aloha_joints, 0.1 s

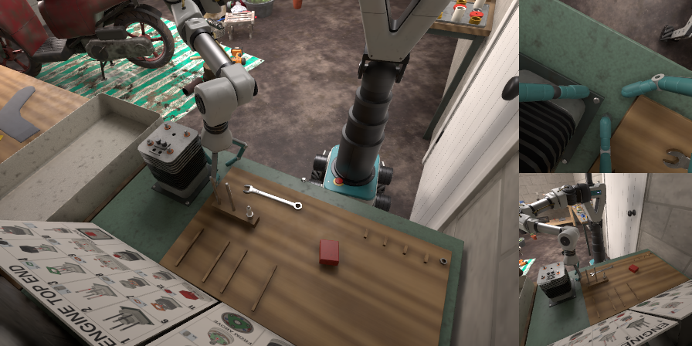R joints 62 75 -81 125 66 -86 -24, 441 -414 -11, -2 -17 -99, 24 96 -17, 46, tips 0 -29 168, 25 15 167, -25 15 168. Torso joints 316. Base. Camera 905 -74 662, -57 -25 -78, -32 94 -7
[1.086, 1.316, -1.412, 2.175, 1.144, -1.493, -0.424, 0.26, 0.000, -0.029, 0.168, 0.025, 0.015, 0.167, -0.025, 0.015, 0.168, 0.316, 0.000, 0.000, 0.000]

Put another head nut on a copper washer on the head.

[1.078, 1.322, -1.415, 2.184, 1.135, -1.485, -0.418, 0.26, 0.000, -0.029, 0.168, 0.025, 0.014, 0.167, -0.026, 0.015, 0.168, 0.316, 0.000, 0.000, 0.000]
